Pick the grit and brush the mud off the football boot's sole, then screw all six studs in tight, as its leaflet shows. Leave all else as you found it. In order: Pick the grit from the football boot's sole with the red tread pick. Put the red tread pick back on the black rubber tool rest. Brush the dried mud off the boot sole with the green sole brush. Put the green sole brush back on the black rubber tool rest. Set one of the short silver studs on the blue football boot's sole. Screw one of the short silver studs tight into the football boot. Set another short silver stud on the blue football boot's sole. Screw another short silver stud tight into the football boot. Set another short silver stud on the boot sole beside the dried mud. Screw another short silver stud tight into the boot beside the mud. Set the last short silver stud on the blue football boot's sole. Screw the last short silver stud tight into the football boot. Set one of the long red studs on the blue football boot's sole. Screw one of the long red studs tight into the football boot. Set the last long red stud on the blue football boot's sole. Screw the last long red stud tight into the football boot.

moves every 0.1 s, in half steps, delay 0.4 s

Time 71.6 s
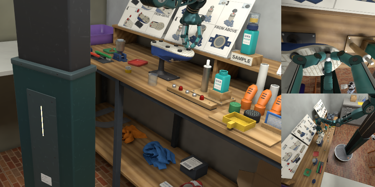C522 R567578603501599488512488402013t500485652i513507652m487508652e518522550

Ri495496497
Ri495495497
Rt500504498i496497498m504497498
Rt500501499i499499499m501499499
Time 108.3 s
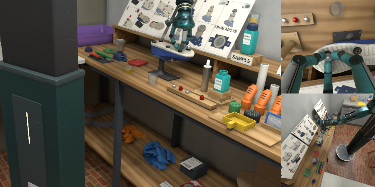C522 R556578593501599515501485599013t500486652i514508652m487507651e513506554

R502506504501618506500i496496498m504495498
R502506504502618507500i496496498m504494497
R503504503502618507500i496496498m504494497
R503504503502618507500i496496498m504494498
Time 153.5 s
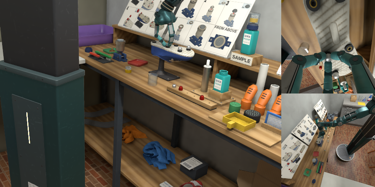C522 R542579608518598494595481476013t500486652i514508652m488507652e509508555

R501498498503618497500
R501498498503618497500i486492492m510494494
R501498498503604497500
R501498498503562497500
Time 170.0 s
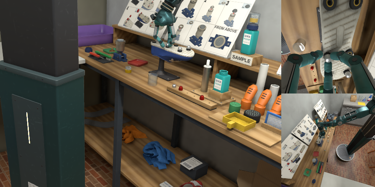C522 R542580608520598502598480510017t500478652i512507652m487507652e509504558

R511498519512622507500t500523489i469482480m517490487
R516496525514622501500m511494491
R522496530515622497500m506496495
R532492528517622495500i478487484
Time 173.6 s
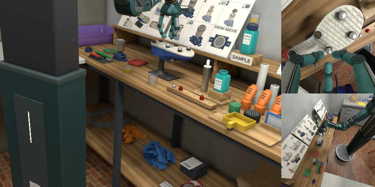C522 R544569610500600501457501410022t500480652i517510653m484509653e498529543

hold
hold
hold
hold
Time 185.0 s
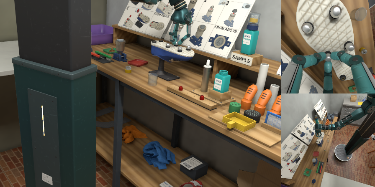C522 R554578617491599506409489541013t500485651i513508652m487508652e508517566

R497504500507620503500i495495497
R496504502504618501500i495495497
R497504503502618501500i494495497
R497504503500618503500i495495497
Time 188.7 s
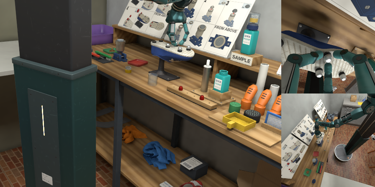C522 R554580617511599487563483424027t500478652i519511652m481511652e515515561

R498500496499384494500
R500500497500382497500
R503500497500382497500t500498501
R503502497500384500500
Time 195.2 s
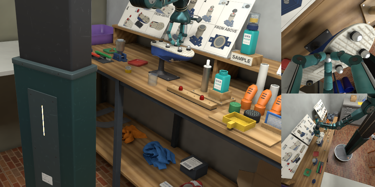C522 R554580617492599487454485412013t500485652i513507652m487508652e509523558

R500498500500498500500t500499500i501501500
R500500500500490500500t500498500i501501500m499501500
R498500499500452500500t500498500i502501500m498501500
R498502499498412499500t500496500i504502500m496502500
R499500502498390499500t500496500
R499500502499386502500i503502500
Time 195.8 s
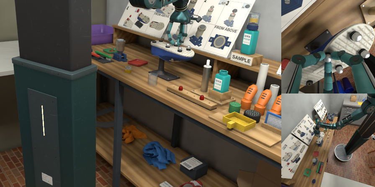C522 R554579618493599487455485412017t500483652i514508652m485508653e509523558

R497500500499384502500
R498500499498382499500t500499500
R498500499498382499500
R498500499498382499500
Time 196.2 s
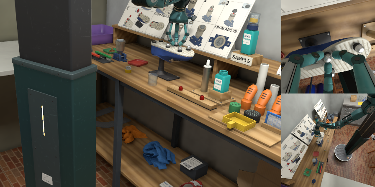C522 R554579617503599484516484403025t500479652i518510652m482510653e513519559

R500500497498382496500t500499501
R500500497498384496500
R498500496499384494500t500498501
R498502496501384496500
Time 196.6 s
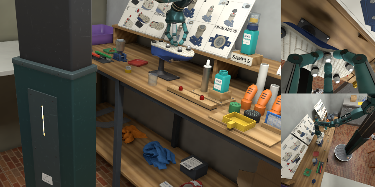C522 R554580617514598490577482439027t500479652i519511652m481511653e516513563

R500502497500382497500
R504502495500384497500
R505502497500382497500t500497501
R504502498498382499500
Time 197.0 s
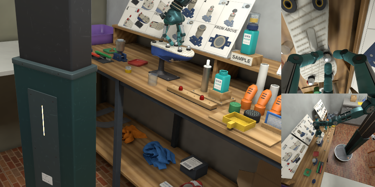C522 R554579617520598504596479517027t500479652i519511652m481511653e518505568

R504502501496382499500
R504502501496382499500
R505502504497384497500
R502502504495384496500t500498501
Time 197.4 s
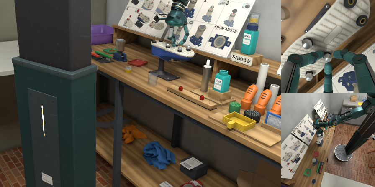C522 R554579617511597519551478583027t500479652i519511652m481511653e517504570

R503502505497382495500
R502500504498382496500
R502502504500382497500
R501502506503382497500
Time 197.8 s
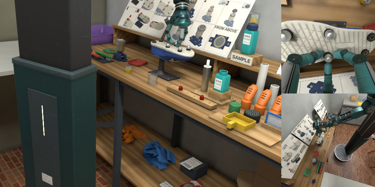C522 R554579617492598518462480590027t500477652i519511652m481511653e514508570

R499502504503382497500
R499500504501384498500
R499500504501384498500
R500500503503390500500t500500501
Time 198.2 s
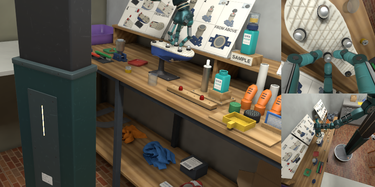C522 R554579617484599506410483540028t500477653i519511652m481511653e510515566

R502502501503428500500t500501500
Rt500501499
R500500500
R498500499500500500500
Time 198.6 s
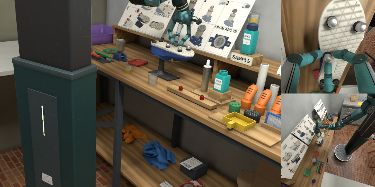C522 R554579617486599493410484460028t500476653i519511652m481511653e508522561

hold
hold
Rt500502500i498499500m503498500
Rt500508500i493496500m505497500
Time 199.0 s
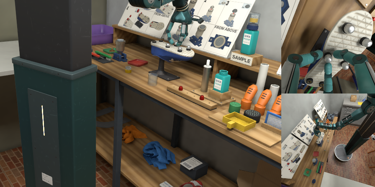C522 R554579618489599490427485433027t500477652i519511652m481511653e508523559

Rt500510500i494497500
Rt500505500m505497500
Rt500501500i499500500m501499500
Rt500504498i494497497m506496497
R500500500t500508495i489494494m511494493
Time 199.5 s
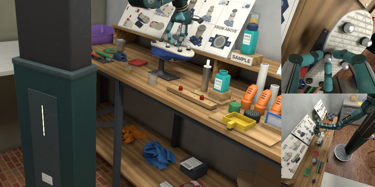C522 R554579617489599490427485433022t500480652i517510652m484510653e508523559

Rt500508496i491494495m510494494
R500498500500508500500m509495495
R501498498500548500500t500506497
R500498497500590500500
R500498497499612502500t500507497
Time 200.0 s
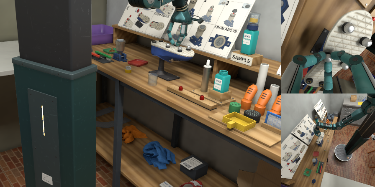C522 R554579617489599490427485433014t500485652i513508652m487508652e508523559

R500498497499618502500t500508496i490494495m511494494
R500498497499618502500t500510496i489493494m512493493
R498498499502618501500t500510495i488493493
R498498499502616501500
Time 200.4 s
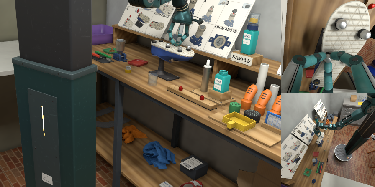C522 R554580617485599496406484469013t500485652i513507652m487508652e508521561

R498498499500618503500
R498498499502618504500m513492492
R497498500505618504500
R497498500506618502500
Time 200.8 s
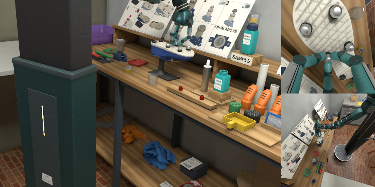C522 R554580617485599508410483541013t500486652i513507652m487508652e510516566

R497498500504616501500
R497500503504618501500
R497500503504618501500
R497498503503618500500
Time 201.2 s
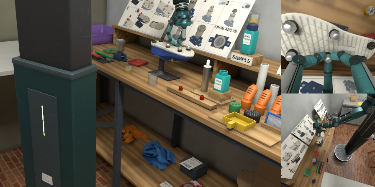C522 R554580617495598519472480594013t500486652i513507652m487508652e514507570

R499500504502618501500
R502498504500618503500
R502498504501618506500
R502498504503618505500
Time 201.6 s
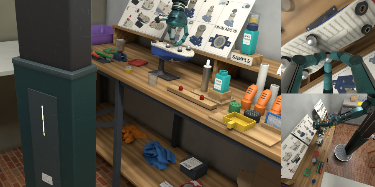C522 R553580617512598518551478583013t500486651i513507652m487508652e517504570

R503498503503616505500
R503498503505616504500
R504498501503618503500
R504498501504620501500
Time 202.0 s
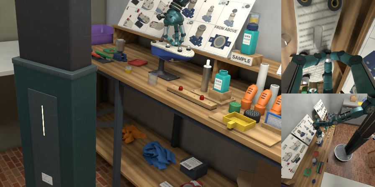C522 R553580617520598503597480517013t500486651i513507652m487508652e518504569

R504498501503620500500
R503498500503618500500
R503498500503618497500
R504498498503618497500
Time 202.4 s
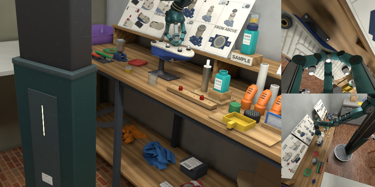C522 R553580617513599489577483439013t500486651i513507652m487507652e517513563

R504498498503610497500
R501498498503572497500
hold
R500498500
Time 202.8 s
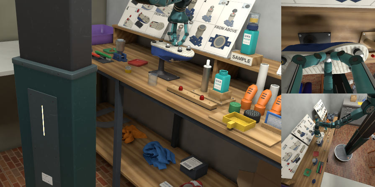C522 R554580618498599484494484402013t500486651i513507652m487507652e511522558

hold
Rt500507497i491494495m509494495
Rt500502499i497498498m503498498
R500498500500498500500t500499500i501500500m499500500
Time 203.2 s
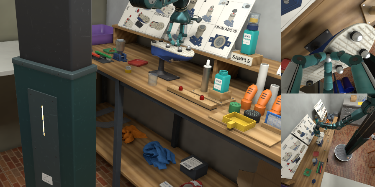C522 R554580617492599487454485412013t500486651i513507652m487507652e509523558

Rt500499500
R500498500501490498500t500498500i501501500m499501500
R500500497511454496500t500498500i502501500m498501500
R498502496519414495500t500496500i503502500m497502500
R498502496514390498500
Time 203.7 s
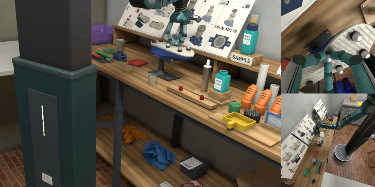C522 R554580618493599487455485412015t500485652i514508652m486508652e509523558

R500500500501384498500t500497500i503501500m497502500
R500498503494384498500
R500500503491384495500
R499500502491382492500t500499500
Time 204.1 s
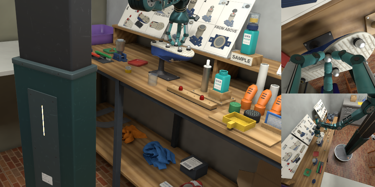C522 R554580617500600494495494400022t500481652i517510652m483510652e510525554

R497498500492382491500
R495500496495384491500t500499501
R497500497498390490500t500498501
R497502497498430493500
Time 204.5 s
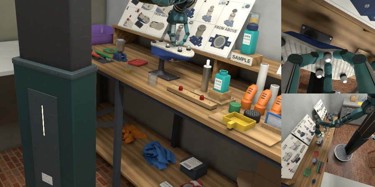C522 R554580617507599492562490423026t500479652i518511652m481511652e516517559

R498502499498472499500
hold
Rt500497502
Rt500500501i498499500m502499500
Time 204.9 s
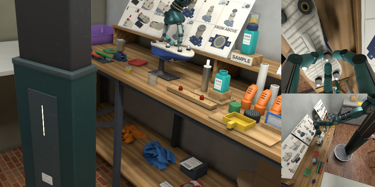C522 R554579617519598501598481501026t500479652i519511652m481511652e519506567

Rt500503501i496498500m504498500
Rt500504500m504498500
Rt500504500i496498500m504498500
Rt500505500i496498500m504498500
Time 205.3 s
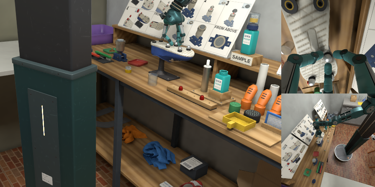C522 R553580617519598502598481507026t500479652i519511652m481511652e519505568

Rt500504500i498499500m504497500
Rt500501500m502499499
Rt500508496i489494494m511494494
Rt500515491i479488486m520488486
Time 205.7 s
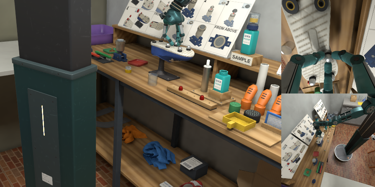C522 R553580617519598502598481506018t500483652i515509652m485509652e519505568

Rt500520488i474485481m526485481
R502500501500508500500m525486482
R503498503500548503500t500518490i475486483
R506498502502590507500
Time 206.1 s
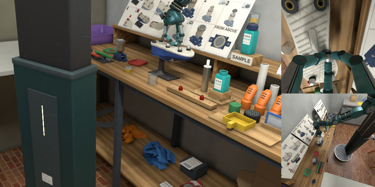C522 R553580617519598502598481506013t500486652i514508652m487508652e519505568

R506498502505612509500
R507498501507616511500
R506498499508618509500
R504498498511618506500
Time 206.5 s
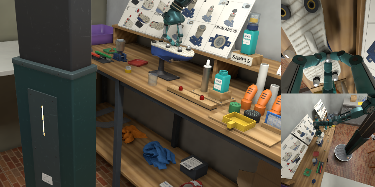C522 R553580617517598497597483484012t500487651i513507652m487507652e519505567

R504498498510618503500
R503498497512618502500
R503498497511618499500
R501498498511612496500
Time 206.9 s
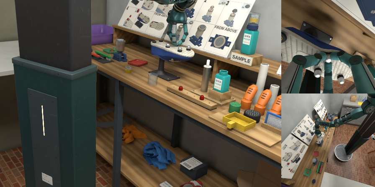C522 R554580617504600492545491411012t500486651i513507651m488507651e515520557

R500498500508572496500t500519488i478487484m524486483
R499498502504528498500
hold
R500498503500502500500
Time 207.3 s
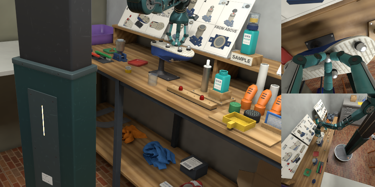C522 R554580617499600498474498403011t500485652i512507651m488507651e508528552

hold
Rt500515492i483490489m519489488
Rt500505498i494496497m507496497
R500498503500500500500t500499500i501500500m499500500
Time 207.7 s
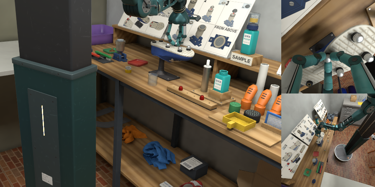C522 R554580617500600500454500411011t500485651i511507651m487507651e504531550

R499500502t500499500
R499500502t500498499i501501499m499500499
R498492499t500498499i501501499m499501499
R498482499500498500500t500496500i503501500m497502500
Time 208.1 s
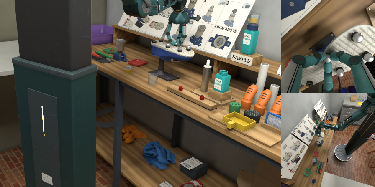C522 R554580617500600501454501411014t500485652i513507652m486508652e505531551

R494470495500484500500i502501500
R489466491498466499500i503502501
R484476485498444499500t500498501i503502501
R479490481499428502500m499501501
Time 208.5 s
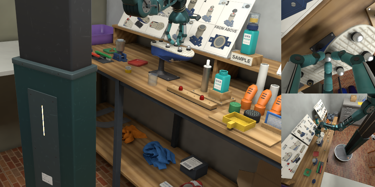C522 R554578617500600501454501411018t500482651i514508651m485509651e504531551

R478498482499422502500
R477498484500420500500t500499500m499501500
R478500482500420500500
R477502481500422503500
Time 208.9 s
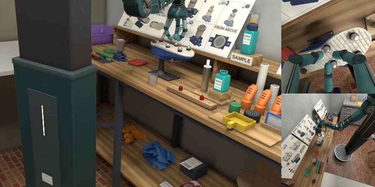C522 R550573614501600500490500401025t500479652i518510652m482510652e506531549

R478508482499424502500
R481514482499432502500
R488524490499458502500
R495530496499484502500
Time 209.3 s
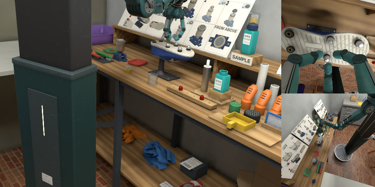C522 R546573611501600500539500408027t500478652i518511652m481511652e508530548

R500526500
R500516500500500500500
hold
hold
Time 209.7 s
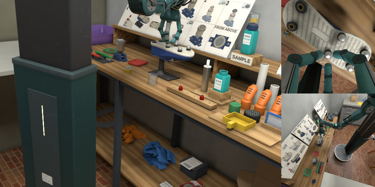C522 R543577609500600500572500430027t500478652i518511652m481511652e510529549

hold
Rt500504500i496498500m504498500
hold
Rt500504500i496498500m504498500
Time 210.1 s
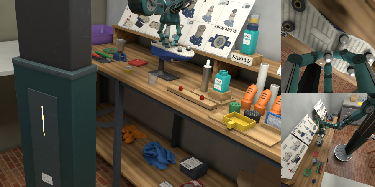C522 R543579609500600500572500431027t500478652i518511652m481511652e510529549

Rt500504500i496498500m504498500
Rt500504500i496498500m504498500
Rt500504500i496498500m504498500
Rt500503499i495497498m505497498
Rt500510494i485492491m515492491
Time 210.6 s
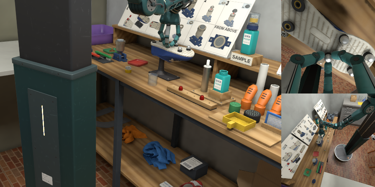C522 R543579609500600500572500430018t500482652i515508652m485509652e510529549

Rt500518489i476486483m523487483
Rt500520488i474485481m526485481
R500498500500524500500t500519489
R500498500500570500500
R500498500500604500500
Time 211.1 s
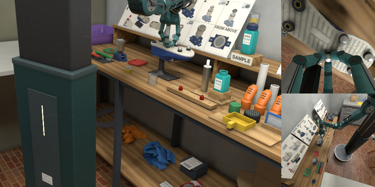C522 R543579609500600500572500430013t500485652i513507653m487508653e510529549

R500500500501614498500
R500500500501616498500
R497500500500618500500
R499500502501594498500
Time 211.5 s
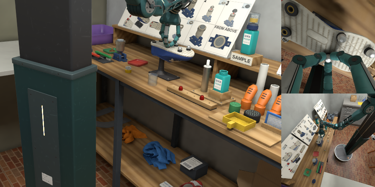C522 R543580609500600499555500416011t500486651i512507652m487507652e507531547

R500500503501550498500
hold
R499500502500502500500
hold
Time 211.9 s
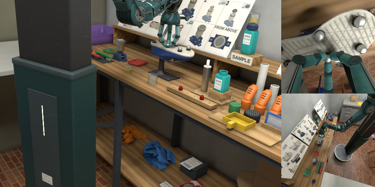C522 R543580608499600499476499403011t500486651i512507652m488507652e498538542

hold
Rt500510495i487493492m513492492
R499500502500500500500t500499500i499500500m501500500
R499500502500498500500i501500500m499500500
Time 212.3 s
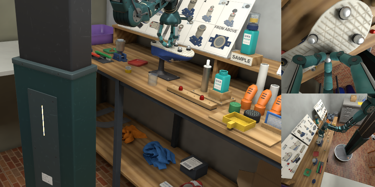C522 R543580608500600500456500410011t500486651i511507652m487507652e496539542

R499500502500490500500t500498500i501501500m499500500
R499500502498458499500t500498500m499501500
R498500499497420500500t500497500i501501500m498501500
R500500500499398502500t500496500i505503499m496502499
R502500501502400501500t500496501i506503500m497502500
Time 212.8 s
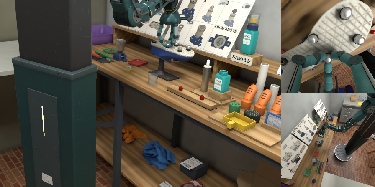C522 R543579609500600501458501409016t500484652i514508652m485509653e496539542

R502498501503436500500
R502498501502474501500t500498501i501501501
Rt500499500m499501500
hold
